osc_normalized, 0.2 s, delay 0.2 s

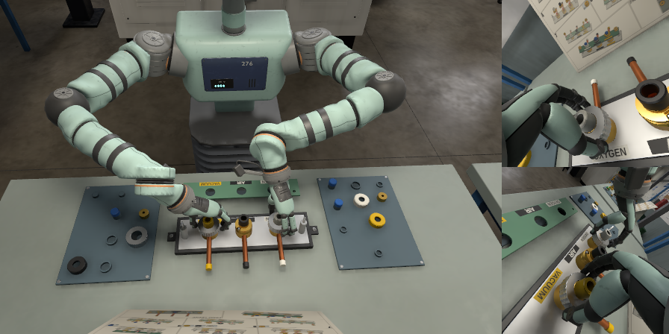R 544 -83 54, 1 -2 -100, 7 100 -2, 53, tips 12 6 105, 20 72 105, 6 72 105. L 545 86 54, 0 -1 -100, -91 -40 1, 53, tips 13 -6 105, 20 -72 106, 5 -72 106. Base. Camera 988 -31 771, -65 7 -75, 7 100 2

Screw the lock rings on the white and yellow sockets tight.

[-0.002, 0.001, 0.003, 0.005, -0.007, 0.448, -0.09, 0.001, 0.029, 0.000, 0.000, -0.032, 0.000, 0.000, -0.031, 0.000, -0.005, 0.001, -0.004, 0.005, 0.008, 0.446, -0.19, -0.001, -0.007, 0.000, 0.000, 0.026, 0.000, 0.000, 0.027, 0.000, 0.000, 0.000, 0.000]
